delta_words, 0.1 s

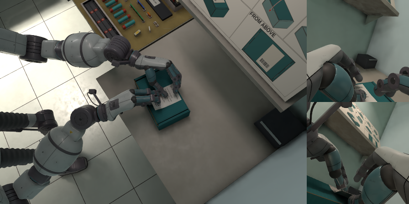R -58 826 301, 83 52 18, 52 -85 5, 35, tips 23 28 154, 30 83 154, 6 84 154. L 9 840 341, 41 55 -73, -91 31 -27, 20, tips 23 -37 153, 30 -78 155, 6 -76 154. Base. Camera 934, -6 94 33, 100 6 0

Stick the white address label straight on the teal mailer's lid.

R left 20 up 2 near 9 tipaway 0 close 4t500504499i500499500m500500500 L right 1 down 7 tipaway 0 open 5t492504500i500500500m500498501 B500500500
